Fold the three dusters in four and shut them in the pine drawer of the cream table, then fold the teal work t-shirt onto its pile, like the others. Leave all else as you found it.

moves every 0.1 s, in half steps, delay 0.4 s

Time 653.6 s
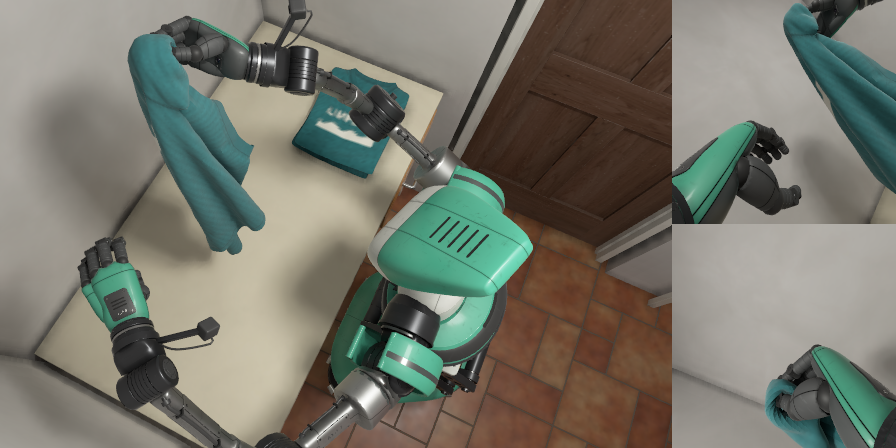C569 R439637362434458437431500572000t514540624i522551626m502548626r488546621l472587610e525729399 L415696303467571563532571437045t515483624i521423625m504423625r487423622l473421609e478742224

hold
hold
hold
hold
hold
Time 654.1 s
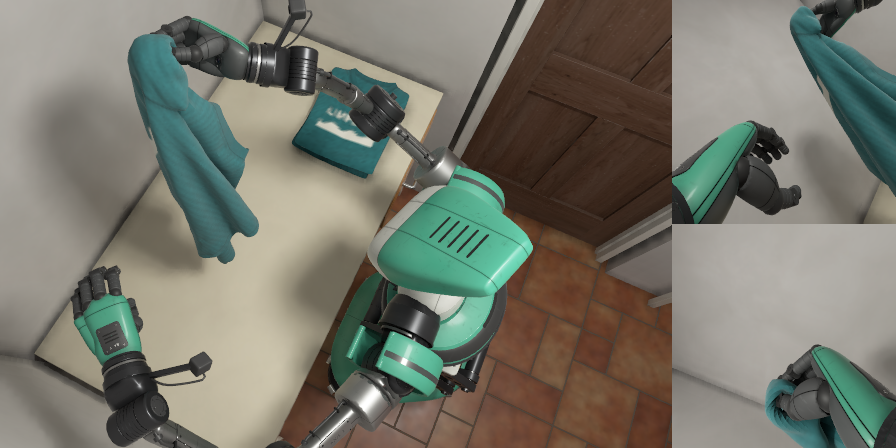C569 R439637362434458437431500572000t514540624i522551626m502548626r488546621l472587610e525729399 L414698293468571563531571437045t515483624i521423625m504423625r487423622l473421609e480746220

hold
hold
hold
hold
hold
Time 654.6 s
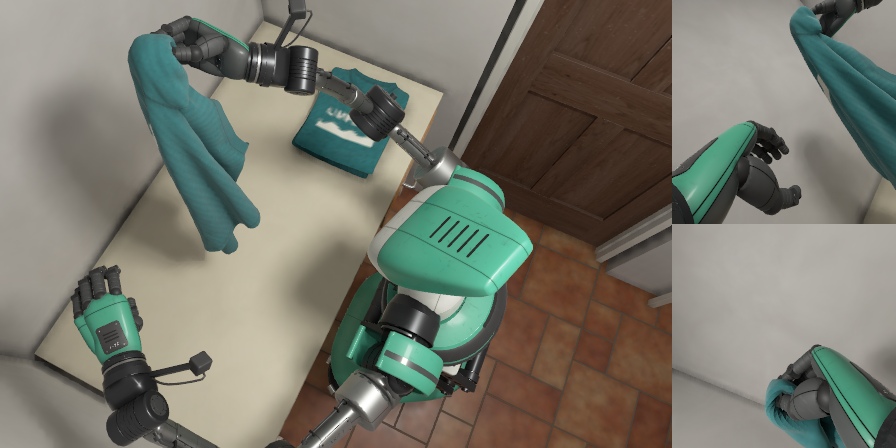C569 R439637362434458437431500572000t514540624i522551626m502548626r488546621l472587610e525729399 L414698293468571563531571437045t515483624i521423625m504423625r487423622l473421609e480746220

hold
hold
hold
hold
hold
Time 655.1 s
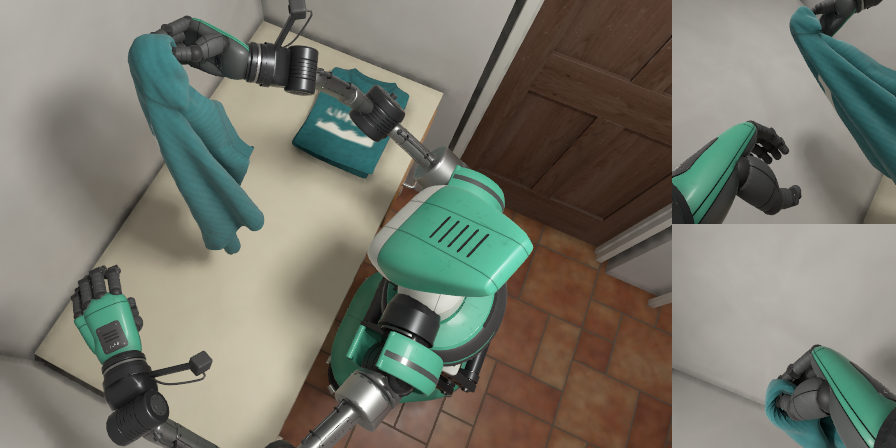C569 R439637362434458437431500572000t514540624i522551626m502548626r488546621l472587610e525729399 L414698293468571563531571437045t515483624i521423625m504423625r487423622l473421609e480746220

hold
hold
hold
hold
hold
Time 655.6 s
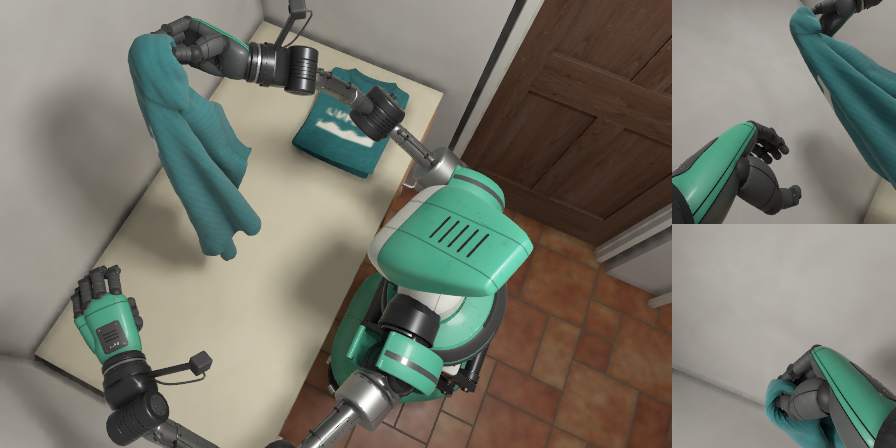C569 R439637362434458437431500572000t514540624i522551626m502548626r488546621l472587610e525729399 L414698293468571563531571437045t515483624i521423625m504423625r487423622l473421609e480746220

hold
hold
hold
hold
hold
